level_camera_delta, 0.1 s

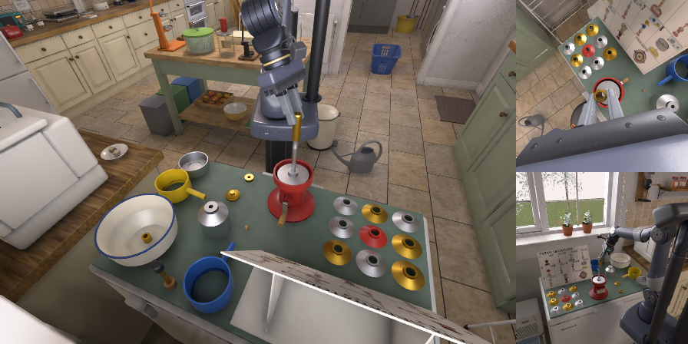R 75 306 505, 32 90 -29, -67 0 -74, 20. Base. Camera 645, -3 69 72, 100 5 0

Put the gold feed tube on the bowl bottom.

R500504501500500500480
